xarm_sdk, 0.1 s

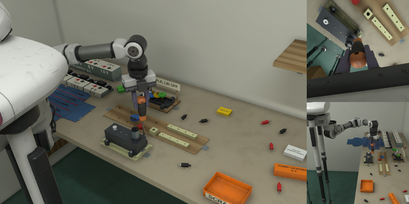R 648 -91 200, -1 0 -100, 74 -67 0, 31. Camera -229 -677 892, 72 44 -55, 49 -87 -6
arm.set_servo_cartesian([647.7, -91.0, 199.9, -179.9, 0.4, 47.7])
arm.set_gripper_position(239)

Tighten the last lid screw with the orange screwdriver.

arm.set_servo_cartesian([647.7, -90.0, 195.9, -179.9, 0.4, 32.2])
arm.set_gripper_position(173)
